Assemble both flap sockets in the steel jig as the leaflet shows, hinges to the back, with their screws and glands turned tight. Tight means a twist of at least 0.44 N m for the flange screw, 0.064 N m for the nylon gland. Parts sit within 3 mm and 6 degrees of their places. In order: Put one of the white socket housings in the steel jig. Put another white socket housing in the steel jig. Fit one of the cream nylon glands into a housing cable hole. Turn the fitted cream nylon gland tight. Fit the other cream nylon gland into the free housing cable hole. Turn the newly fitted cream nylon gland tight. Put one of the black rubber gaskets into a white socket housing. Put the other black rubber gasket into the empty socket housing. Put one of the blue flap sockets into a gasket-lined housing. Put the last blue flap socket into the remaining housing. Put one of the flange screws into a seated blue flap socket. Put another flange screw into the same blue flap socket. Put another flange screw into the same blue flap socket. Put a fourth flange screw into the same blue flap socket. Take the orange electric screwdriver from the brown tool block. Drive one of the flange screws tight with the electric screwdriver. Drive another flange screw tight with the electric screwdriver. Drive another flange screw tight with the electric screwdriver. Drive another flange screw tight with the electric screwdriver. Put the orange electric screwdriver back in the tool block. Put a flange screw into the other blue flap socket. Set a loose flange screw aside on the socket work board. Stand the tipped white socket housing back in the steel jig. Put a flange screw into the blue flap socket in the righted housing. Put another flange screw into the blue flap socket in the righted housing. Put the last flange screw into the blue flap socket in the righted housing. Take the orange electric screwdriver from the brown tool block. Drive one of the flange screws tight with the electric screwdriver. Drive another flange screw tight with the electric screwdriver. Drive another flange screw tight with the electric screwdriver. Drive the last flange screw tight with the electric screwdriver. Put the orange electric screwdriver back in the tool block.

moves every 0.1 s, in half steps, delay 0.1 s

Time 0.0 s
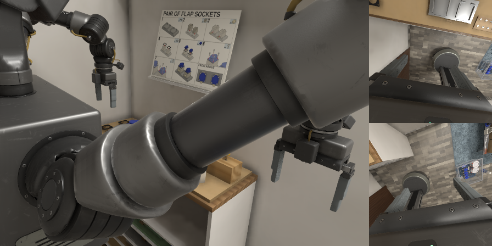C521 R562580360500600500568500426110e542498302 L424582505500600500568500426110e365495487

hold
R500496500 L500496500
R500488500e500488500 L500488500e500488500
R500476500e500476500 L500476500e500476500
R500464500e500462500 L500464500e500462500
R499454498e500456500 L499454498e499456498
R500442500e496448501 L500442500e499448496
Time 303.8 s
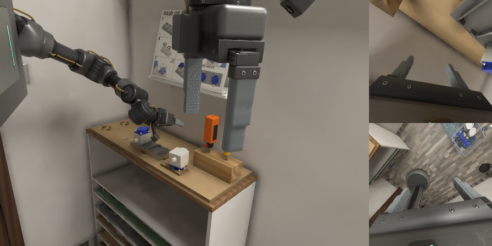C521 R508532323500600500532500405110e465451279 L495609511552548571415520549082e413556519

L531552375506506525500
L525550377504508527500
L515544396501508522500
L508532421499508516500
L502518457499504508500
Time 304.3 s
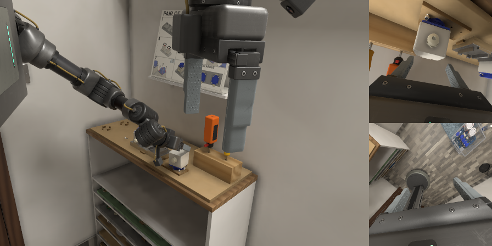C521 R508532323500600500532500405110e465451279 L500620487546554570415502553082e422569500

L498506484
L499502498
hold
hold
L502508503511500495500
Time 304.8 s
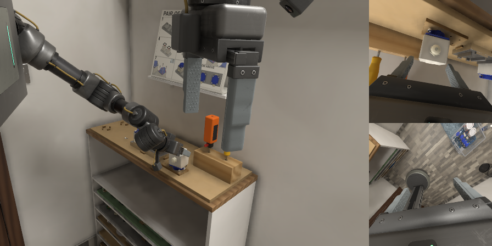C521 R508532323500600500532500405110e465451279 L500621483545556569416501554082e423571496

L503516508521500488500
L506520513529500482500
L506522513529500482500
L508520511529500482500
L506518508527500483500
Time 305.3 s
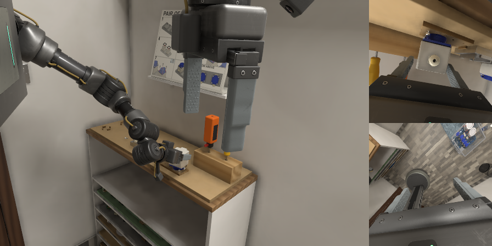C521 R508532323500600500532500405110e465451278 L501625485551536578416500554082e431566493

L505514507521500485500
L502512506516500488500
L501508504511500492500
L501506502508500494500
hold
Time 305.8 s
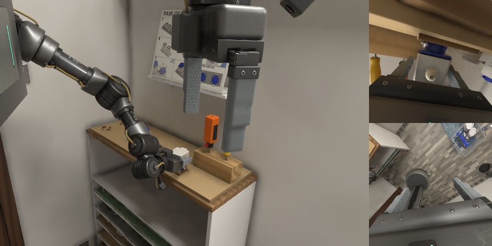C521 R508532323500600500532500405110e465451279 L502628487554518582416501555082e437565484

L500502500
hold
L498500501500500500460
L498500501500500500460
L500500500500500500460
L500500500500500500460
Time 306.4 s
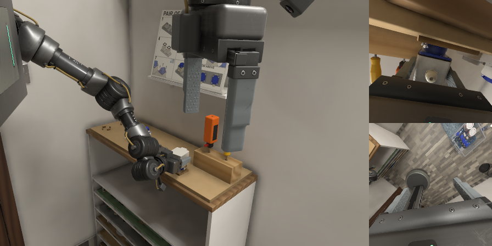C521 R508532323500600500532500405110e465451278 L502628487554517582416501555064e437566483

L500500500500500500460
L500500500500500500490
L500500500500500500490
L500500500500500500490
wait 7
L498500501
L497500502
L493498505498500501500
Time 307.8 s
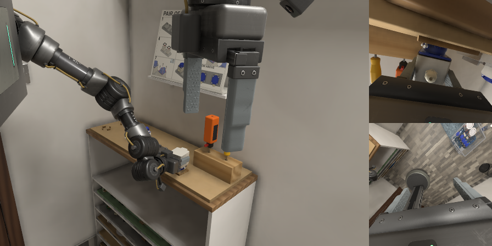C521 R508532323500600500532500405110e465451278 L502629487554517582416501555059e437566483

L492498506
L490498507
L489500505
L486500505
L486500505e494496516
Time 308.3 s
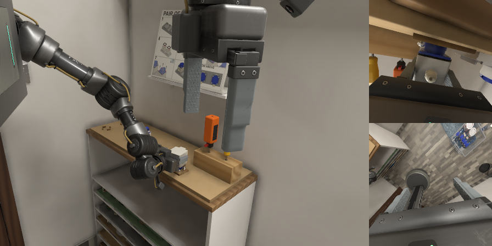C521 R508532323500600500532500405110e465451278 L500628488554518582416501555059e436565485

L487498506
L487498506
L489500505
L489500505
L489500505495500503500
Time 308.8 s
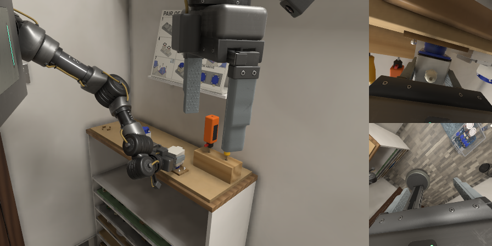C521 R508532323500600500532500405110e465451279 L497628489554518582416501555059e435565488

L489498508492500506500
L491498509487500506500
L493498507484498509500
L495498506478498513500
L493498505474498516500
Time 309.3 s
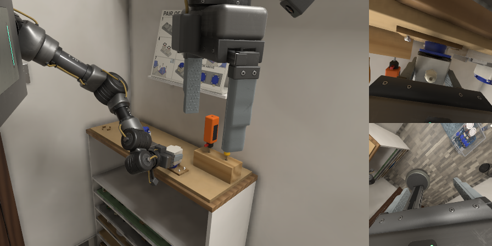C521 R508532323500600500532500405110e465451279 L495628491553526581416501554059e432564494

L493498505473500517500
L493498505471500518500
L492500506469500519500
L493500505467500519500
L493502505467500519500
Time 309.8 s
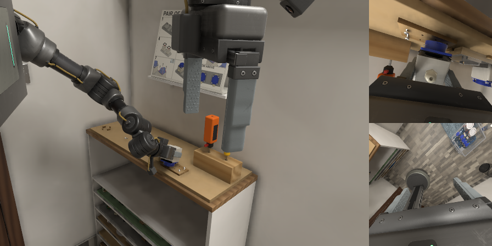C521 R508532323500600500532500405110e465451278 L494628492545555571415501553059e418570504

L493502505465498520500
L493504505465498520500
L492504503465498520500
L492506506466498521500
L491508504466498521500
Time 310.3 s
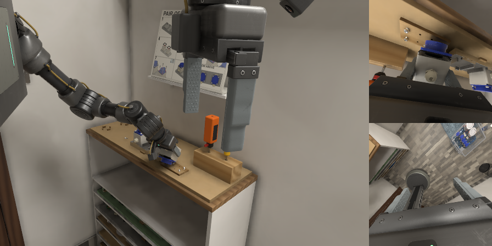C521 R508532323500600500532500405110e465451278 L492628493534577553415501552059e406584497

L494508502465498520500
L496510498463498521500
L498510497463498521500
L499508496466498521500
L499504496466498521500
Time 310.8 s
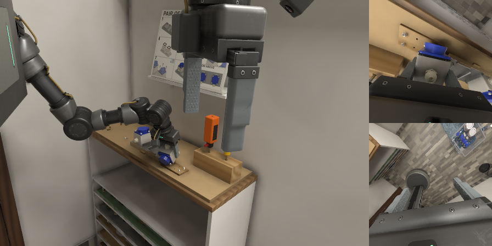C521 R508532323500600500532500405110e465451279 L491631493517594528414501551059e408593474

L498504494466498521500
L498504494467498519500
L498502494470498516500
L497502495472498515500
L498502497476500515500
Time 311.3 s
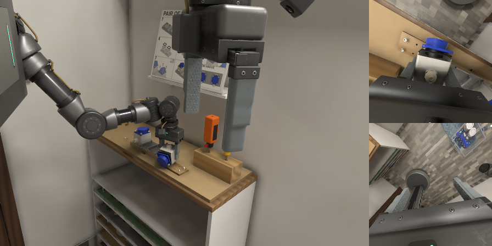C521 R508532323500600500532500405110e465451279 L490633492501600501413500550059e421588465

L499502498481500511500
L500500497487500506500
L500500497491500504500
L499500498495500503500
hold
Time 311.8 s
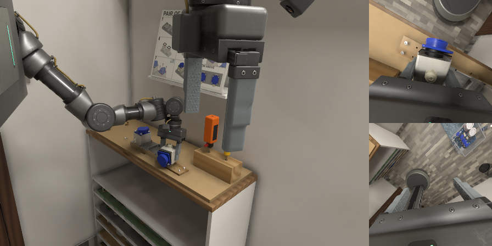C521 R508532323500600500532500405110e465451278 L490633491492599486413501550059e427583466

hold
L500498500
hold
L500500500500500500517
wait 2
L500498500
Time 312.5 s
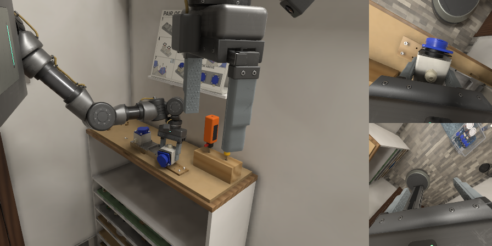C521 R508532323500600500532500405110e465451278 L490634491491598485413500550068e428582467

hold
hold
L500500500503500498500
L500500500511500495500
L498500501519500489500
L498502501532500482500
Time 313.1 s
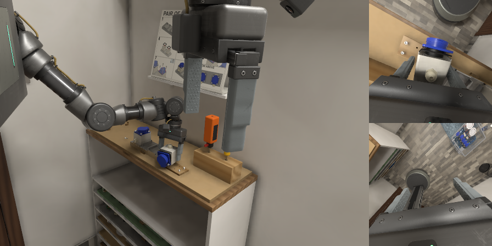C521 R508532323500600500532500405110e465451279 L490633491493599488413500550076e427583466

L500500503543500477500
L501498502549500473500
L501496502552500470500
L502496499554502469500
L502498499552502470500
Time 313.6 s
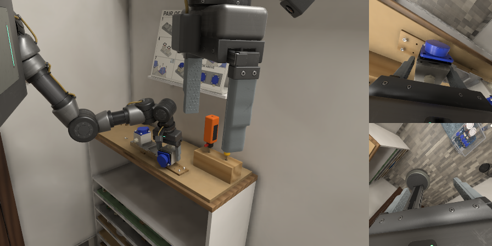C521 R508532323500600500532500405110e465451279 L490633492512597522413500549076e411592470

L503500500548502471500
L502500503543502474500
L500498507537502479500
L499496508527500486500
L500498507516500491500
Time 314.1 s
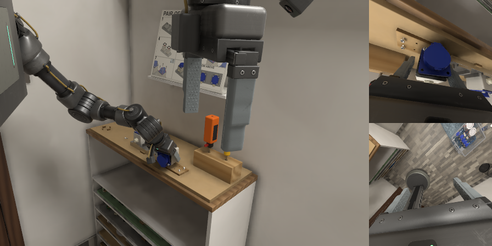C521 R508532323500600500532500405110e465451278 L490633491533576556414500551076e407582498

L501500502505500497500
L500500503
hold
hold
hold
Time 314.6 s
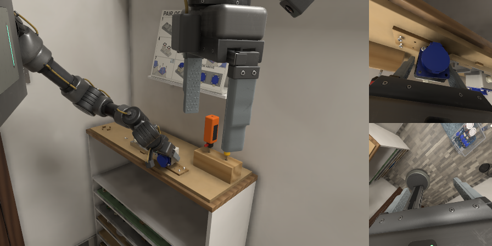C521 R508532323500600500532500405110e465451279 L490632492536571561414500551076e409579501

hold
L502500499500500500460
L502500499500502500460
L500500500500502500460
L498500501500500500460
L500500500500500500490
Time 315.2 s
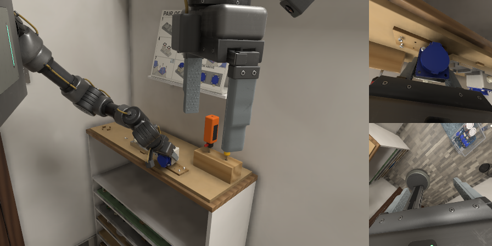C521 R508532323500600500532500405110e465451279 L491632492536571561414500552060e409578501

L500494500500500500490
L500486500500500500490
L500474500
L500466500499498498500
L499464498493488490500
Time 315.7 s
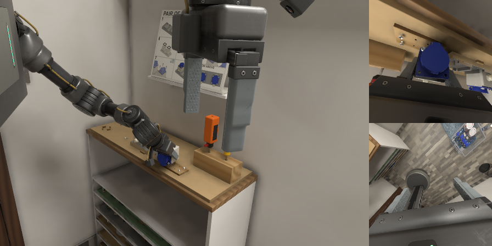C521 R508532323500600500532500405110e465451279 L491630492536571561414500551060e408579501

L498466501488478479500
L498470504482468468500
L495474506479462463500
L494480509477458460500
L493486510475458461500
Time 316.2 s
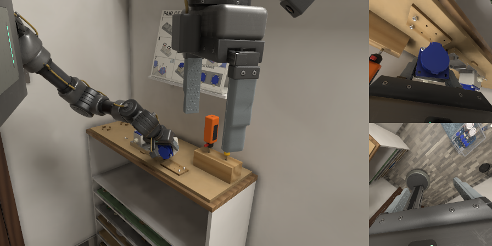C521 R508532323500600500532500405110e465451279 L490622493538571559408525529060e404580502

L493490515475458461500
L492496516475458461500
L490496517475458461500
L487498519475460461500
L485498520475460461500
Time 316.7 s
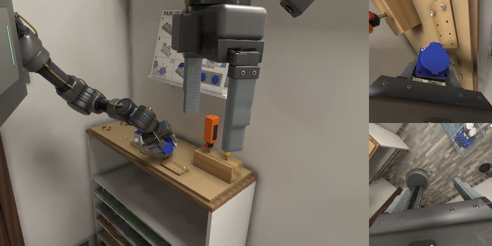C521 R508532323500600500532500405110e465451279 L488621496540571558416553492060e401579506

L486498522475458461500
L486498522473458462500
L486498525473458462500
L484498526473460462500
L484496526473460462500
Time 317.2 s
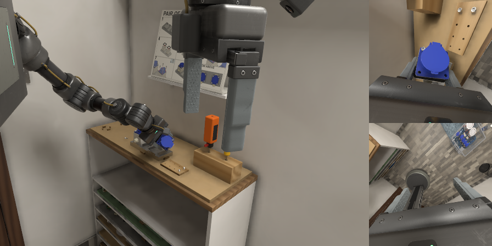C521 R508532323500600500532500405110e465451279 L485620501542571556445570453060e395578510

L484498526472458464500
L483498524472458464500
L485498523472458464500
L486496522472458464500
L488498521472458464500
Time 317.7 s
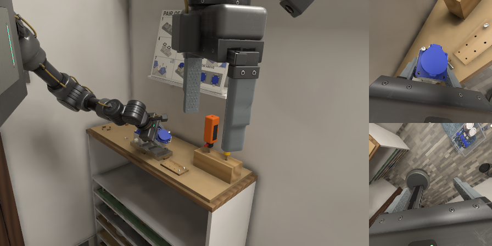C521 R508532323500600500532500405110e465451279 L481620508545571554488565425060e388579512

L489498520472460464500
L488498518472460464500
L489500515470458465500
L490504514470458465500
L494510512470458465500
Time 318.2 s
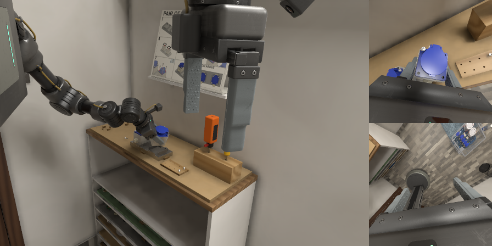C521 R508532323500600500532500405110e465451279 L479620512547571552533541415060e381583510

L494518509470458465500
L497522507471460466500
L498524504476466473500
L500520503481476479500
L498512501489486488500
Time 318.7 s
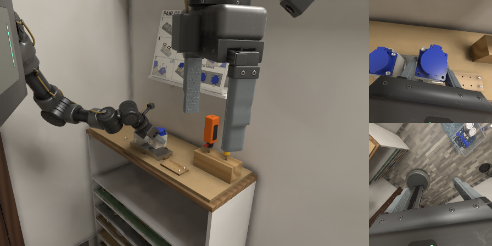C521 R508532323500600500532500405110e465451278 L478624514549571551569504427060e376592497

hold
hold
hold
L500500500
hold
L500504500
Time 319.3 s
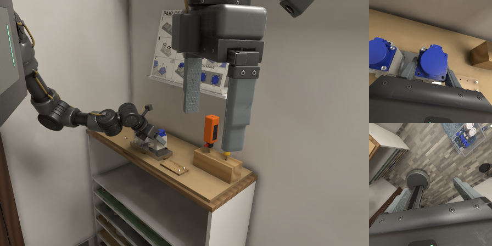C521 R508532323500600500532500405110e465451279 L478626515550571550572500430060e376593496

L497508500
L497512500500498500500
L498512501
L500512500
L500510500
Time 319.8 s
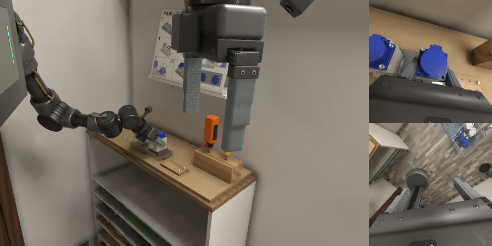C521 R508532323500600500532500405110e465451279 L477628515549571551572500431060e376594495

L501506502
L504508502
L504508502
L501510502
L501512502
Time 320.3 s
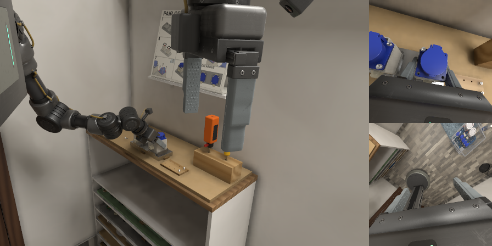C521 R507532323500600500532500405110e465451279 L478630515549571551572500431060e376594493

L500508500
hold
hold
L501504502500500500516
hold
hold
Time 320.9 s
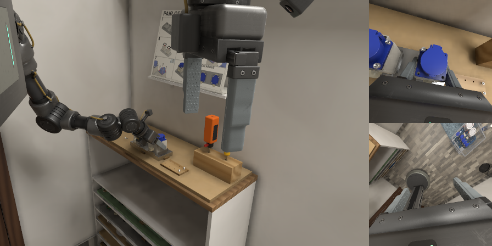C521 R507532323500600500532500405110e465451278 L478631515549571551572500431062e376595493

hold
hold
L499498498
L497494495
L491486491
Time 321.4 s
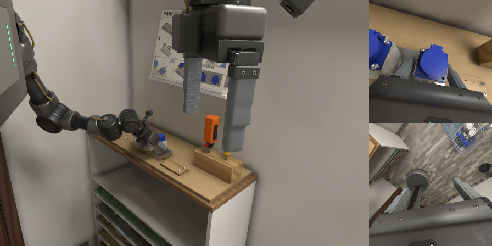C521 R508532323500600500532500405110e465451279 L478632515549571551572500431076e375595493

L486476483
L478466476
L474458470
L471456466
L471460469505506504500
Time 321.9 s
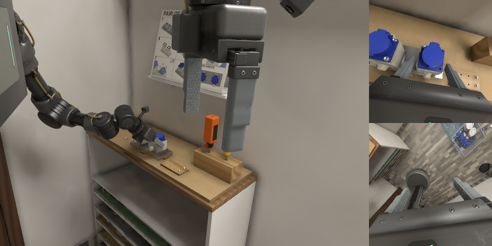C521 R508532323500600500532500405110e465451279 L474626511549570551572500430076e376591500

L472468478515524514500
L475476489527542525500
L473480490534554530500
L469482495538558532460
L464488498540558533460
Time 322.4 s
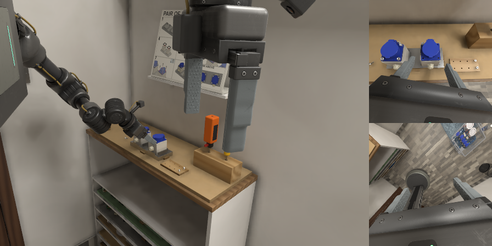C521 R508532323500600500532500405110e465451279 L468618506553569550553519417076e384572520

L463492504542558532460e485444545
L461498511542558529460e475450537
L459504514542558529465e462458532
L458506520544558528500e460456531
L457508526546556526500e458460527
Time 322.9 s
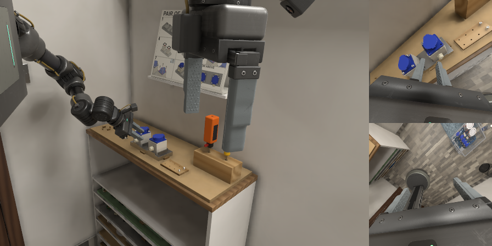C521 R508532323500600500532500405110e465451278 L459617507559566546501556417021e379560530

L455510530547556525500e456460524
L454514535549556524500
L456518541551556523500
L454522545552554522500
L454522550553552519500
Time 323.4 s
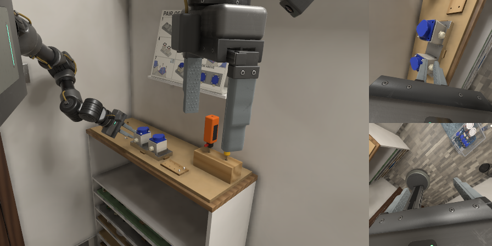C521 R508532323500600500532500405110e465451278 L449620515567561542456578456015e368550535

L454522552554552518500
L455524554554552518500
L456524556555550520500
L459522556555550520500
L462520554555548520500
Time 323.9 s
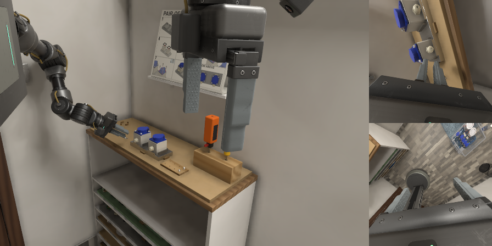C521 R507532323500600500532500405110e465451278 L438625528576554537437576517015e358543538

L463516555557548521500
L467512553557548521500e489478505
L469510554557550521500
L473510551557550521500
L474510550557550521500
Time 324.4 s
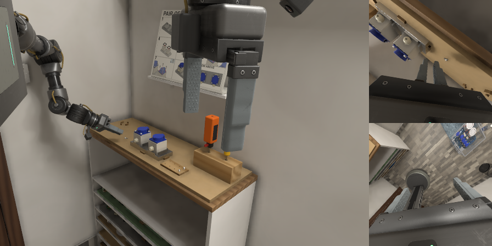C521 R508532323500600500532500405110e465451278 L429629542581551528449540576015e353537539

L480508544555548522500
L484510536555548520500
L487514526552546517500
L492520516536538513500
L496518508521526509500
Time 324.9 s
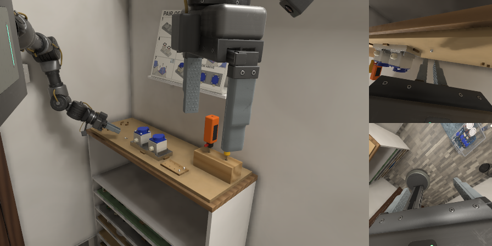C521 R508532323500600500532500405110e465451278 L425632551583552520479497598015e352536539

L498512504510514503500
hold
hold
hold
L522512499490492510500
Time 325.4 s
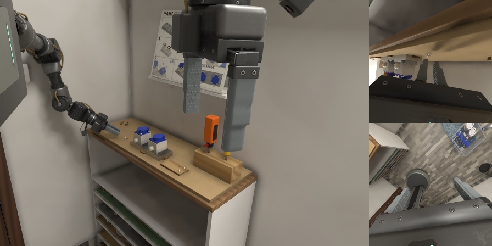C521 R508532323500600500532500405110e465451278 L424634552583553515491486599015e353537539

L542524500480484517500
L546526499478482518500
L534520500483486514500
L520512501490492510500
L514506500493494507500
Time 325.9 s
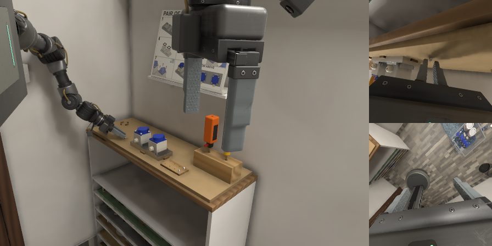C521 R508532323500600500532500405110e465451278 L432639552576563516482497598015e357536540

L507506500496496505500
L507504500497498502500
hold
L503500500498500501485
hold
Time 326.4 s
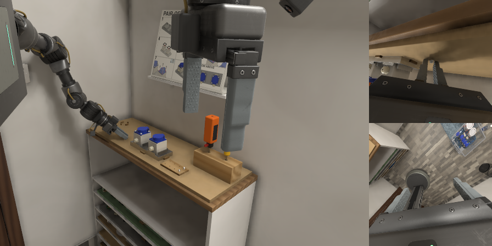C521 R508532323500600500532500405110e465451278 L434640552573567515480500598015e359536540

hold
hold
L500498500
L500490500
L501480494499498498500
